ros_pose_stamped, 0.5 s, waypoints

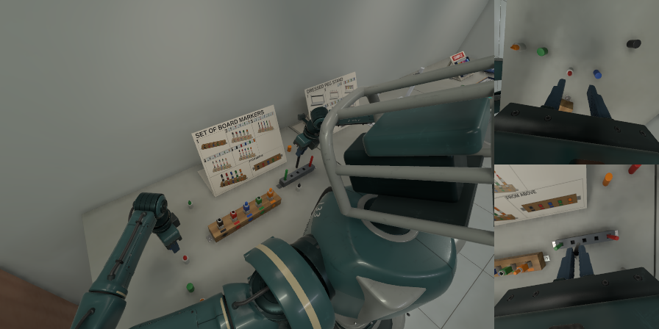R 458 -248 171, 24 2 -97, 6 -100 0, 10. L 380 361 142, 0 0 -100, 98 21 0, 42. Base. Camera -17 331 811, 59 -38 -71, -54 -84 0
right_pose: {position: {x: 0.4579, y: -0.2475, z: 0.1708}, orientation: {x: -0.992, y: -0.029, z: -0.123, w: 0.004}}
right_gripper: {position: 0.0101}
left_pose: {position: {x: 0.3799, y: 0.3605, z: 0.1419}, orientation: {x: 0.627, y: 0.779, z: 0.002, w: 0.001}}
left_gripper: {position: 0.0423}
base: {forward: 0.0000, left: 0.0000, turn_left: 0.000}

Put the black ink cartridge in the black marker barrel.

right_pose: {position: {x: 0.4338, y: -0.0679, z: 0.2404}, orientation: {x: -0.962, y: -0.251, z: -0.107, w: 0.027}}
right_gripper: {position: 0.0068}
left_pose: {position: {x: 0.3800, y: 0.3609, z: 0.1416}, orientation: {x: 0.627, y: 0.779, z: 0.002, w: 0.001}}
base: {forward: -0.0001, left: 0.0000, turn_left: 0.000}
